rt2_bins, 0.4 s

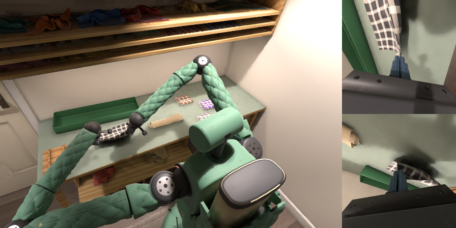R 598 239 112, 52 8 -85, -59 75 -29, 2. L 606 460 106, 44 0 -90, -83 38 -41, 2. Base. Camera -263 420 1045, 64 -36 -68, -45 -89 4

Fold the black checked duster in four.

0 101 129 104 128 141 129 255 102 128 106 125 152 134 255 128 128 128
